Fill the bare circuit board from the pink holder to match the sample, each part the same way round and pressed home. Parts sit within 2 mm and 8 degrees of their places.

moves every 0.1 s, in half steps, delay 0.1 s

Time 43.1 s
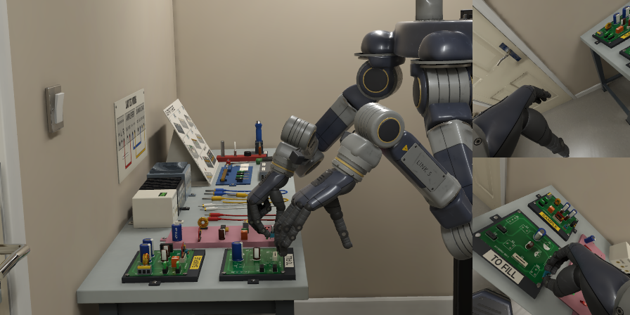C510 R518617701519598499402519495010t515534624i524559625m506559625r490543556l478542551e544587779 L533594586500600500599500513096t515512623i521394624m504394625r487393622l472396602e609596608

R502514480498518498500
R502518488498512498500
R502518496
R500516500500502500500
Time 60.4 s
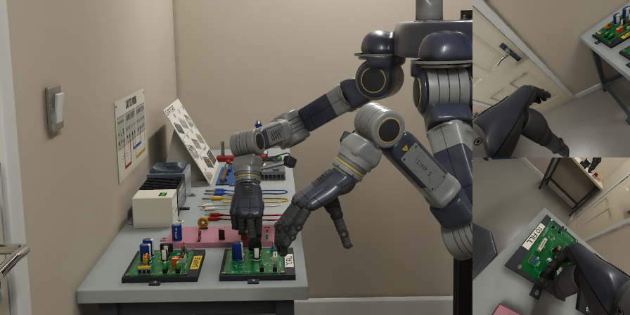C510 R509624700500599514496514401009t514529624i520553625m508554624r490543556l478542551e536570790 L533594586500600500599500513096t515512623i521394624m504394625r487393622l472396602e609596608

R498474506t500493500i499510500m501510500r500499502l500499501e494482506
R488472522496506500500t500497500i501510500m500510500r500500504l500500503
R474476542494512500500t501501500i501508500r500498505l500499504
R460484560492516500500i503505500m499503501r500499503
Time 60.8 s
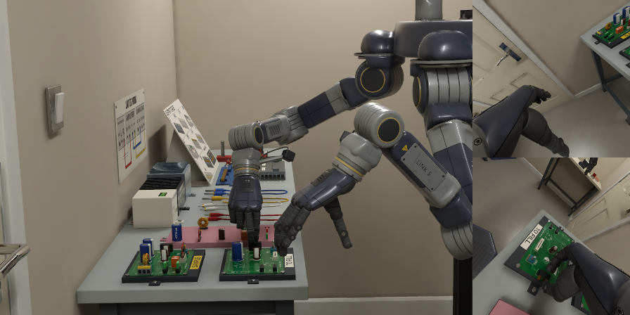C510 R507619702500599513494513401024t514524624i520562625m508563624r490542558l478541553e536568793 L533594586500600500599500513096t515512623i521394624m504394625r487393622l472396602e609596608

R450492572490518502500r500500502l501497504
R450498574488520502500m499500500r500500502l501498503e540508540
R452500570490520502500i501500500m499500500l501499503
R458502562492516502500i501500500r500500502
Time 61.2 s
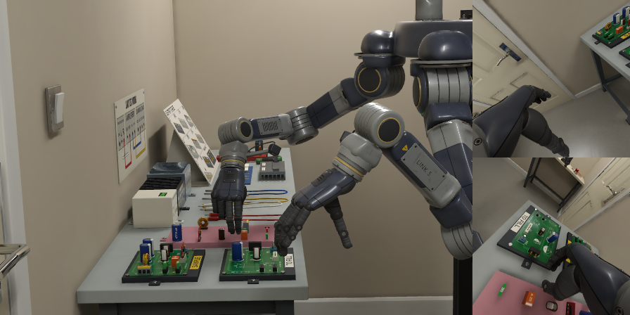C510 R497617716501600505480505402025t515527624i523566625m507566625r490542562l479539557e545569802 L533594586500600500599500513096t515512623i521394624m504394625r487393622l472396602e609596608

R466506550494514502500r500500502
R480516530496508502500l500500501
R494522512r500499501
R500522504500502500500r500499501
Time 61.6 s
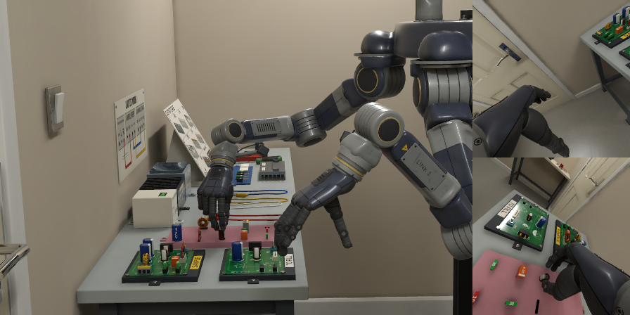C510 R489619727500600500470500405025t515527624i524566625m506566625r490541565l479539559e550572805 L533594586500600500599500513096t515512623i521394624m504394625r487393622l472396602e609596608

R502516500
R502508500
hold
hold
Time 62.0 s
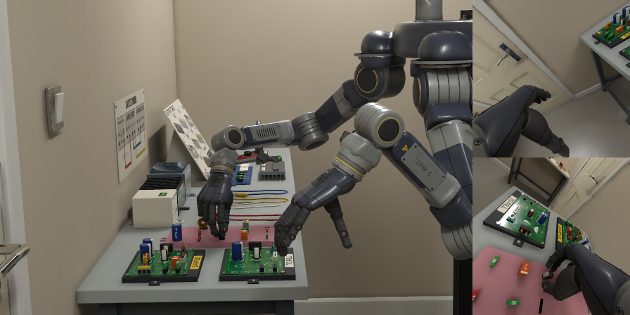C510 R489623727500600500469500405025t515527624i524566625m506566625r490540565l479539560e551574804 L533594586500600500599500513096t515512623i521394624m504394625r487393622l472396602e609596608

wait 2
Rt500504500i500496500m500495500
hold
R502500502t500504500i500495500m500495500
Rt500504500i500495500m500495500
Ri500495500m500495500
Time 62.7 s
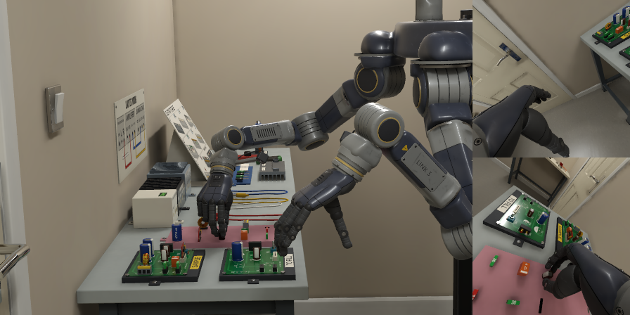C510 R489623727500600500469500405016t515531624i524562625m506562625r490540566l479539560e551574804 L533594586500600500599500513096t515512623i521394624m504394625r487393622l472396602e609596608

Rt500503500i500495500m500495500
Rt500499500i500495500m500500499
Rt500501500i500499500m500498499
Rt500506498i499499499m500497498l500500499
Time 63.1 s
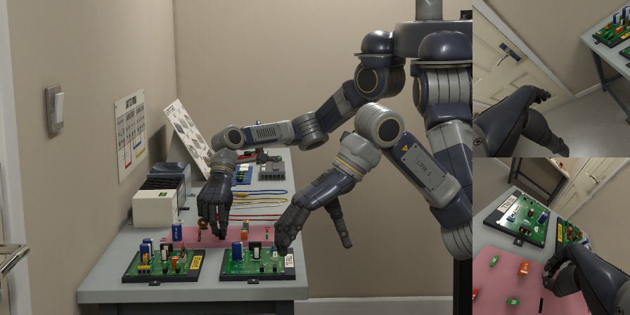C510 R489623727500600500469500405011t515532625i524557626m507558626r490540566l479539560e551574804 L533594586500600500599500513096t515512623i521394624m504394625r487393622l472396602e609596608

Rt501510497i499498498m500495498r500500497l501500497
R502496502
R502494502i499496499r500500497l501500497
R502490500t500507498r500500497l500500497
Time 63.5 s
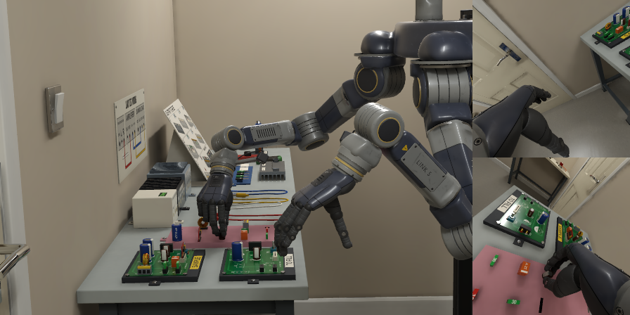C510 R489623727500600500469500405009t516533624i524557625m507557625r490540563l479539557e551574805 L533594586500600500599500513096t515512623i521394624m504394625r487393622l472396602e609596608

R502488500e494488504
R502484500r500500497l500501498
R502482502
R502482500m499496499r499501498l500501498
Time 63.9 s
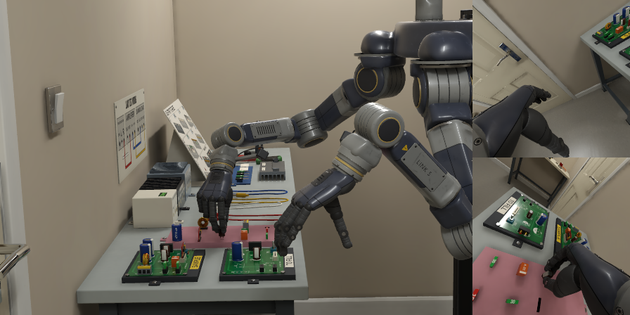C510 R489620727500600500469500405009t515533624i523557625m507557625r491540559l479539554e551571806 L533594586500600500599500513096t515512623i521394624m504394625r487393622l472396602e609596608

R502486500
R502490500
Rr500501498l500501499
hold
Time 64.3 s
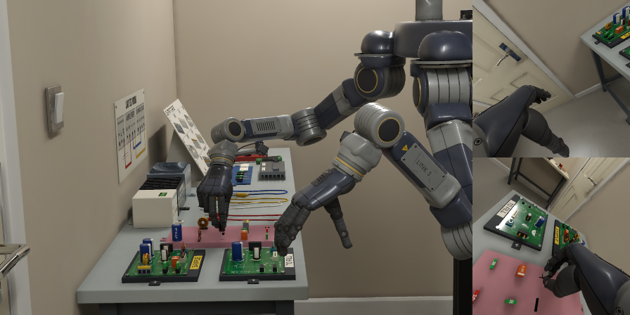C510 R489618727500600500469500405009t515533624i523557625m506557625r490541558l479540552e550570806 L533594586500600500599500513096t515512623i521394624m504394625r487393622l472396602e609596608

hold
hold
hold
R504488498500504500500
R506476492500510500500
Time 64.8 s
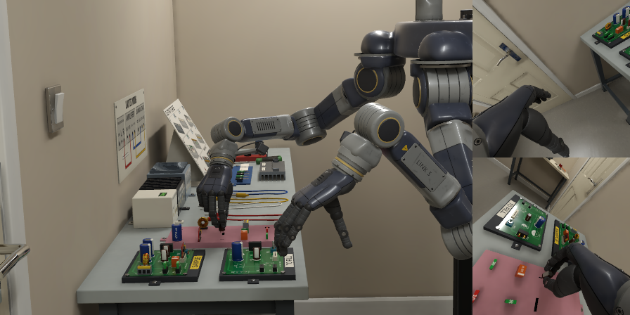C510 R489617727500600500469500405009t515533624i523557625m506557625r490542557l478541551e550570806 L533594586500600500599500513096t515512623i521394624m504394625r487393622l472396602e609596608

R510478486500518502500
R514486480500524502500
R518492476500530500500
R518494472500534500500e498502498
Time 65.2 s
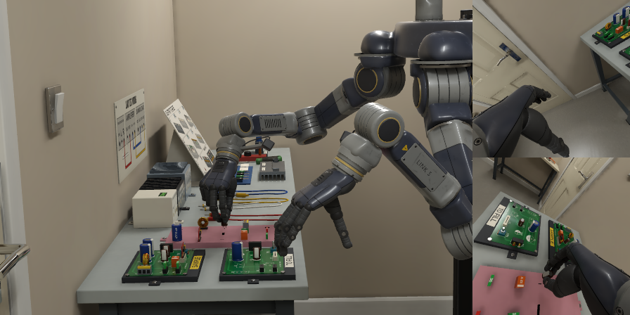C510 R491613724499600500455500411009t515533624i523557625m506557625r490542557l478541551e551570807 L533594586500600500599500513096t515512623i521394624m504394625r487393622l472396602e609596608

R518494470498536500500e496506492
R518496470498536500500
R520498470500536502500
R520498470500536502500
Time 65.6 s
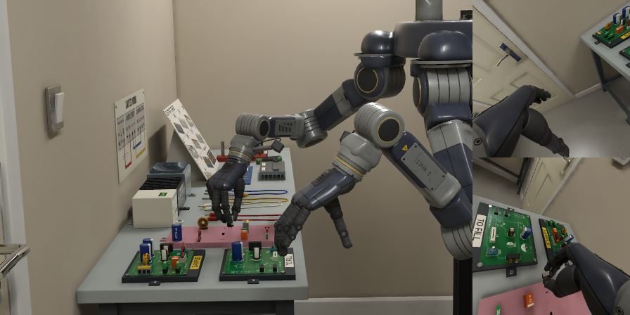C510 R495613716499600500430499429009t515533624i523557625m506557625r490542557l478541551e550573804 L533594586500600500599500513096t515512623i521394624m504394625r487393622l472396602e609596608

R520498470500536500500
R518500470500536500500t499509498i500495498m500495498r500501499l500501500
R518500470500536502500t499507498i500496498m500496498
R518498470500536502500
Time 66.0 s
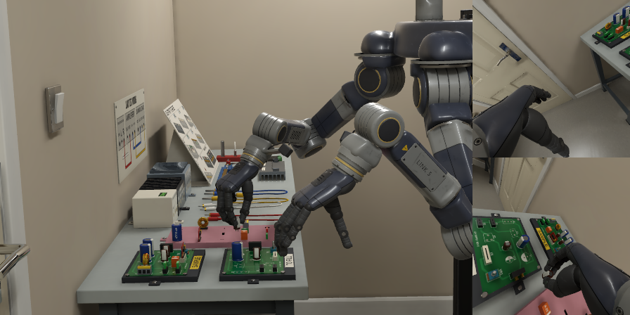C510 R499613710499600500415499448008t515533624i524556625m506557625r490542556l478542551e548578798 L533594586500600500599500513096t515512623i521394624m504394625r487393622l472396602e609596608

R520498470500536500500e476516450
R520500470500536500500i499498499e474512448
R518500472500536500500e476512442
R518500472500538500500e478512438
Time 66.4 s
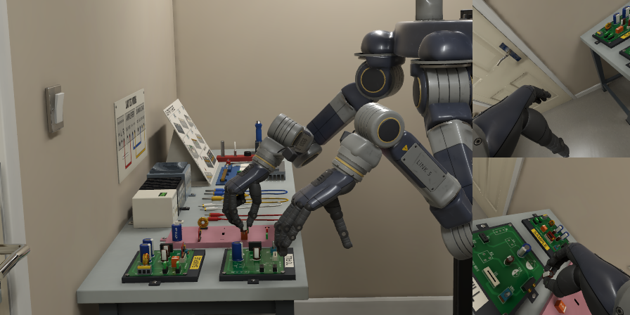C510 R503612703498600500404498473009t515533624i524557625m506557625r490543556l478542551e544582787 L533594586500600500599500513096t515512623i521394624m504394625r487393622l472396602e609596608

R520502470500536502500t500508498i499496499m500495498e480512436
R518504470500536502500e480510436
R518506474500534500500t500509498
R518506476500530500500
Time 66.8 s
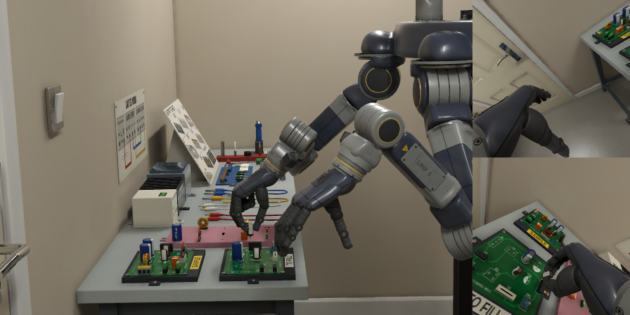C510 R506613696498600501400498502009t515533624i523556625m506557625r490543556l478542551e539585773 L533594586500600500599500513096t515512623i521394624m504394625r487393622l472396602e609596608

R514508478500526500500
R512514482502522500500
R510520490502516500500
R506524494500508500500
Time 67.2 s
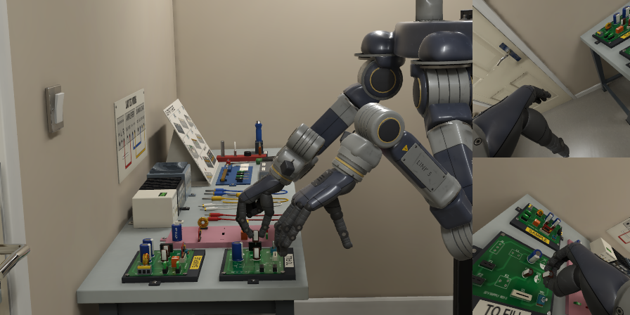C510 R509616692498600502402498520008t515534624i524557625m506557625r490543556l478542551e538586762 L533594586500600500599500513096t515512623i521394624m504394625r487393622l472396602e609596608

R502522498498504500500
R502516502
R502508504
R502502502
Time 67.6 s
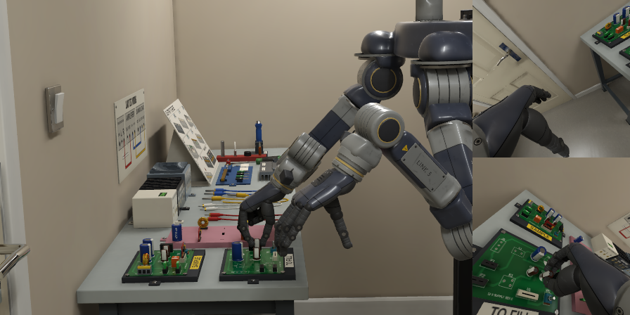C510 R510621691498600502403498524008t515534624i524557625m506557625r490543556l478542551e540588760 L533594586500600500599500513096t515512623i521394624m504394625r487393622l472396602e609596608

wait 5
R500498504t501509497
hold
hold
hold
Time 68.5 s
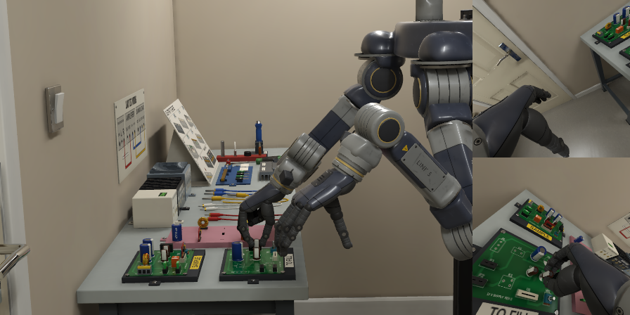C510 R509620691498600502403498523008t515534624i524557625m506557625r490543556l478542551e540588761 L533594586500600500599500513096t515512623i521394624m504394625r487393622l472396602e609596608

R502500502500502500500t501507498i499497499
R502502502502504498500
R500502502502504496500
R500500502500504498500m500496498
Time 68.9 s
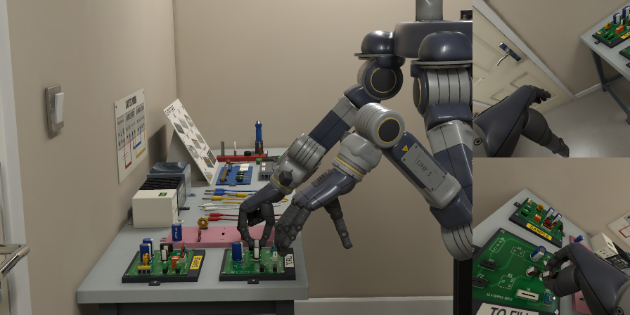C510 R509621691499600502403499525009t515534624i523557625m506557625r490543556l478542551e540588760 L533594586500600500599500513096t515512623i521394624m504394625r487393622l472396602e609596608

R500500502500504498500
hold
R502502502500502500500
R502504502
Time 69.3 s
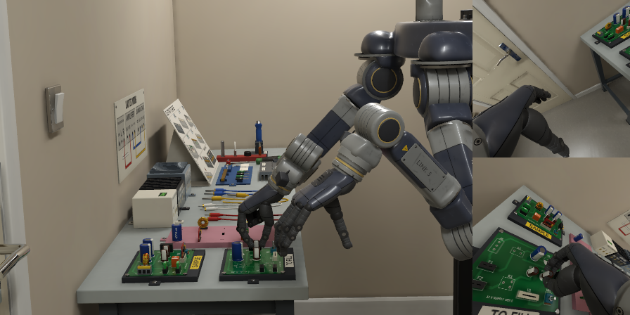C510 R509621691501600503404500527009t515534624i523557625m506557625r490543556l478542551e540588759 L533594586500600500599500513096t515512623i521394624m504394625r487393622l472396602e609596608

R502506502
R502508502
hold
Rt500508498i500496499m500495498
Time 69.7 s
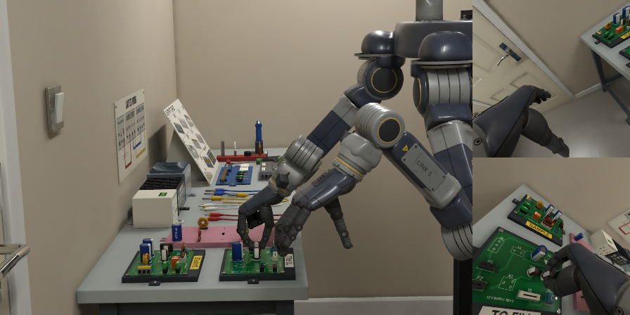C510 R509622691501600503404500528009t515534624i523557625m506557625r490543556l478542551e540589759 L533594586500600500599500513096t515512623i521394624m504394625r487393622l472396602e609596608

Rt501509497
Rt501511497i499495499m499494498
hold
hold
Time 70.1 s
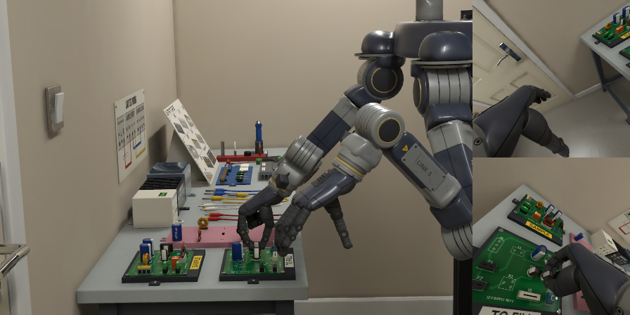C510 R509622691501600503404500528008t515534624i524556625m506557625r490543556l478542551e540589759 L533594586500600500599500513096t515512623i521394624m504394625r487393622l472396602e609596608

R502506504t502516494i498493497m500491496e496496502
R502510504t503522492i498490496m500489495e498496504
R502516504t503522491m500488494
R502522504i498489496
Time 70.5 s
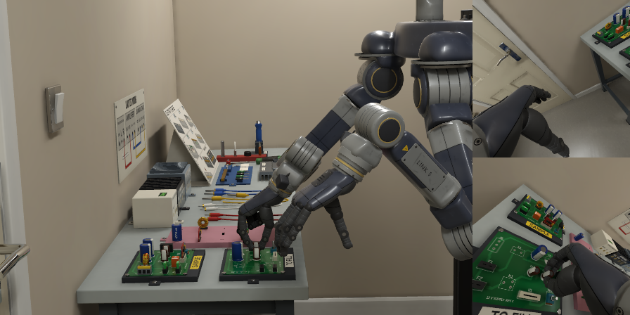C510 R509623691500600503404500528007t515535624i523556625m506557625r490543556l478542551e540588759 L533594586500600500599500513096t515512623i521394624m504394625r487393622l472396602e609596608

R502522504
R502524504
R502524504
hold
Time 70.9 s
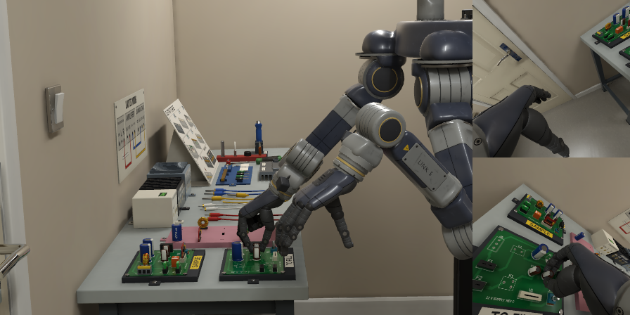C510 R509624692500600502404499528007t515534624i524555625m507556624r490543556l478542551e541589760 L533594586500600500599500513096t515512623i521394624m504394625r487393622l472396602e609596608

R502514504
R502508504
R502502502
R502498502
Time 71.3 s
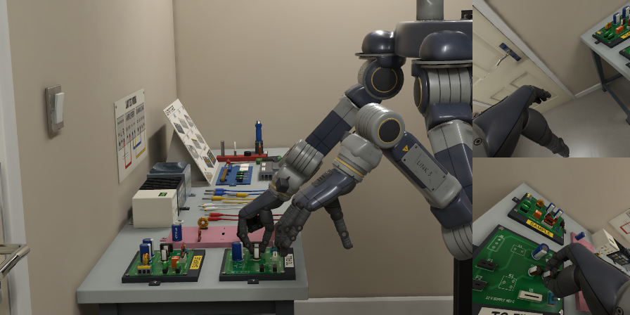C510 R509624692501600503404500528007t515534624i524555625m507556625r490543556l478542551e541589760 L533594586500600500599500513096t515512623i521394624m504394625r487393622l472396602e609596608

hold
hold
Rt502516495i498494497m498492496l500500499
hold
hold
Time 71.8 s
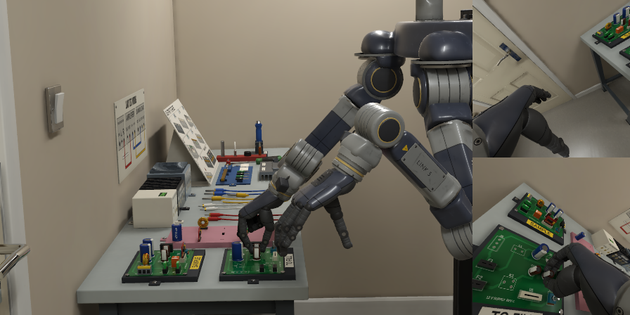C510 R509624691501600503404500528007t515534624i523556625m506556625r490543556l478542551e541589759 L533594586500600500599500513096t515512623i521394624m504394625r487393622l472396602e609596608

hold
Rt501512497i499495498m500494498
R502498504t500504499i500498499m500498499
Rt500499500i500501500m500501500
Rt500498500i500502500m500502500
Rt500497500i500503500m500503500
R502498502t500496500i500504500m500504500
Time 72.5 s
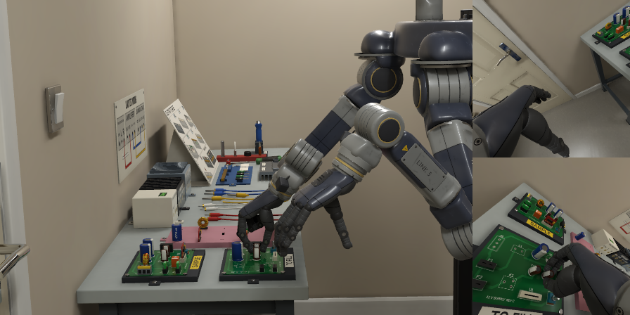C510 R509624692501600503404500528012t515531624i524558625m506558625r490543556l478542550e541589760 L533594586500600500599500513096t515512623i521394624m504394625r487393622l472396602e609596608

Rt500494500i500508500m500508500r500500503l501498502
R502498500500500500500t500497500r500499503l501498505
Rm500505500r500498507l500499504
Rr500499504l500499506
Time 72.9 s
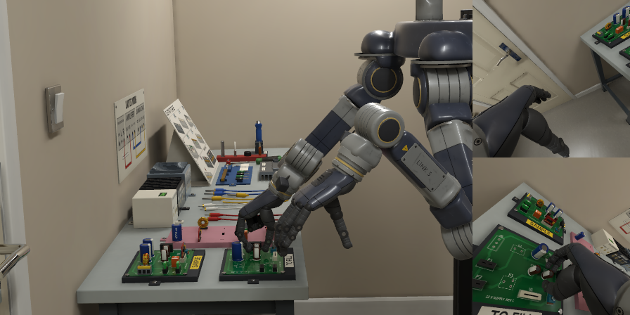C510 R509624692501600503404500528024t515526624i524565625m506565625r490542558l478540553e541589759 L533594586500600500599500513096t515512623i521394624m504394625r487393622l472396602e609596608

hold
Ri500501500r500500502l501499503
R500496502
R500482502r500500502l501500501
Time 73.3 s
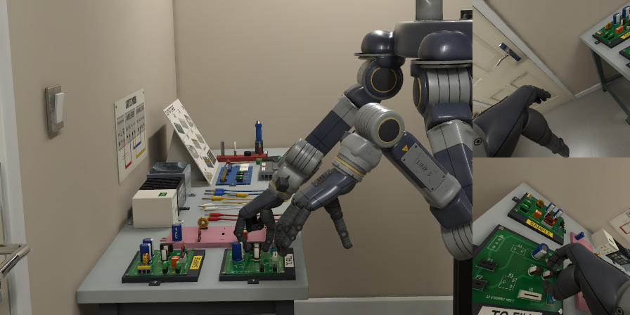C510 R509624692501600503404500528026t515526624i524567625m506567625r490541563l478539558e541589759 L533594586500600500599500513096t515512623i521394624m504394625r487393622l472396602e609596608

R502470506r500500502
R498468526500496500500
R494472550500490500500e502496552
R488482576498484500500r500499501e518500584
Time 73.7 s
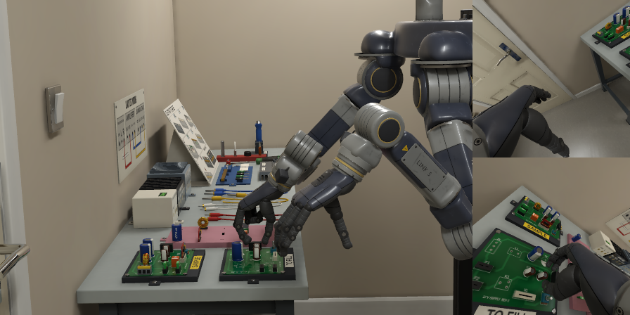C510 R509619694501600503404500527026t515526624i524567625m506567625r490541565l479539559e540588761 L533594586500600500599500513096t515512623i521394624m504394625r487393622l472396602e609596608

R483494594496482500500e537504604
R485500598496482500500e551502606
R486502592498482502500e557498596
R488506580498486502500e558494580
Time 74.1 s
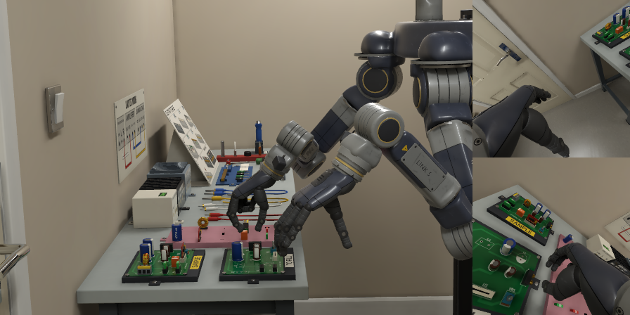C510 R505617712501600501401500514026t515527624i524567625m506567625r490540566l479539559e547588782 L533594586500600500599500513096t515512623i521394624m504394625r487393622l472396602e609596608

R490512566500488500500
R494522540
R498528516500498500500
R500526504
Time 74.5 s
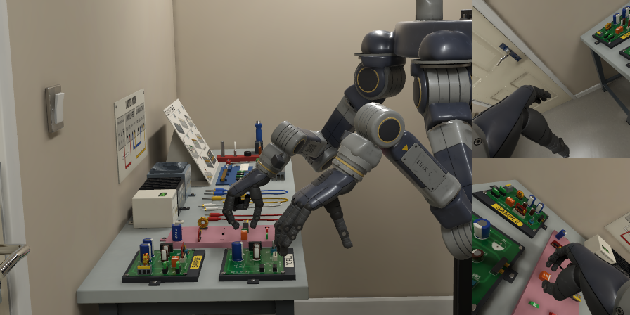C510 R503620726500600500400500505026t515527624i524567625m506567625r490540566l479539559e558587796 L533594586500600500599500513096t515512623i521394624m504394625r487393622l472396602e609596608

R502518502
R502508502
hold
hold
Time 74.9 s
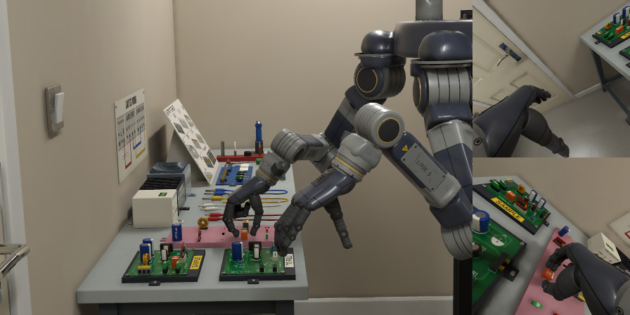C510 R503624727500600500400500504026t515527624i524567625m506567625r490540566l479539559e561588797 L533594586500600500599500513096t515512623i521394624m504394625r487393622l472396602e609596608

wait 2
Rt500504500i500496500m500496500
hold
Rt500504500m500496500
Rt500504500i500496500m500496500
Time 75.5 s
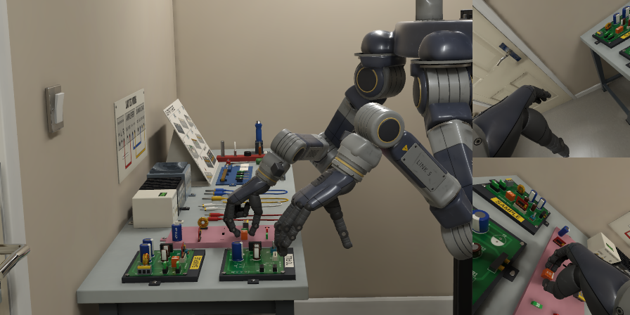C510 R503624727500600500400500505018t515530624i524564625m506563625r490540566l479539559e561588797 L533594586500600500599500513096t515512623i521394624m504394625r487393622l472396602e609596608

Rm500496500
Rt500503500i500496500m500496500
Rt500501500i499500500m501500500
R502500500t501506498i499498499m500498499r500501499l500500499
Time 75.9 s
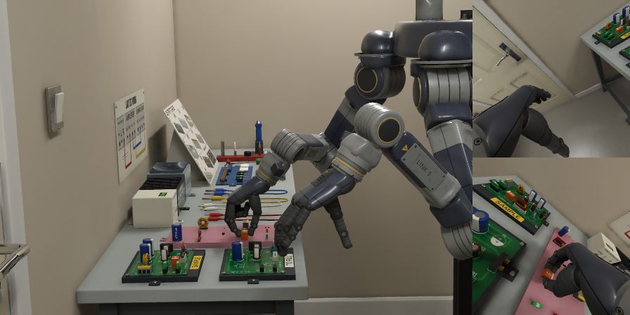C510 R503624727500600500400500505014t515532624i524561625m506560625r490540566l479539559e561588797 L533594586500600500599500513096t515512623i521394624m504394625r487393622l472396602e609596608

Rt501511497i499496499m500496498r500500497l500500497
Rt501512496i499495498m499495497
R502498502i499494498m499494497r500500497l501500497
R500496502r500500497
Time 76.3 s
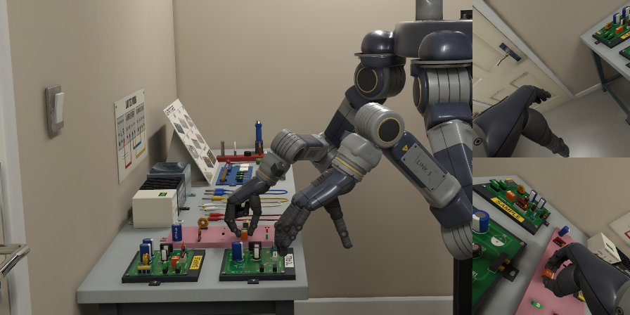C510 R503624727500600500400500505012t515534624i523561625m506560625r490540563l479539556e560588797 L533594586500600500599500513096t515512623i521394624m504394625r487393622l472396602e609596608

R500490502m500494498r500500497l501501498
R502488500r500500497l500500498
R502484500
R502482502r500501497l500500498
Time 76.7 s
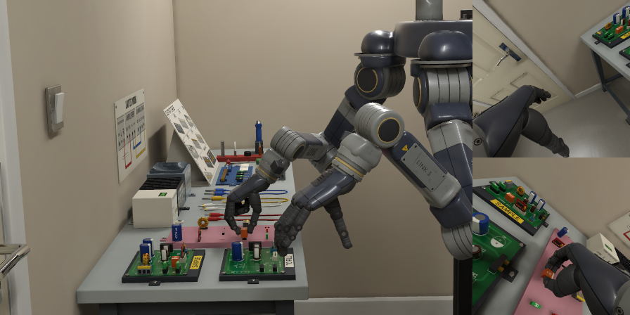C510 R503621726500600500400500505012t515534624i523561625m506560625r491540559l479539554e560588796 L533594586500600500599500513096t515512623i521394624m504394625r487393622l472396602e609596608

R502484502
R502486502
R502490500r499501499l500501499
hold
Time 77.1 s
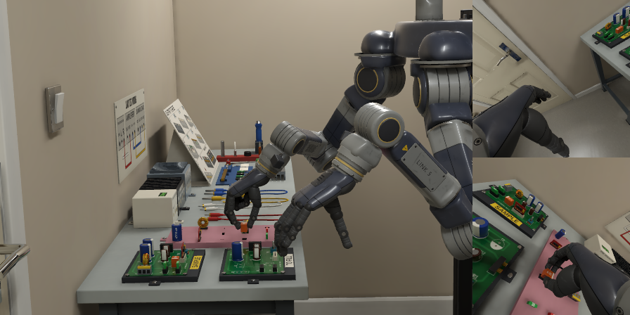C510 R503619727500600500400500505012t515534624i523561625m506560625r491541557l479540552e559587796 L533594586500600500599500513096t515512623i521394624m504394625r487393622l472396602e609596608

hold
Rt500511497r500501499l500501499
hold
hold
R502484500500496500500
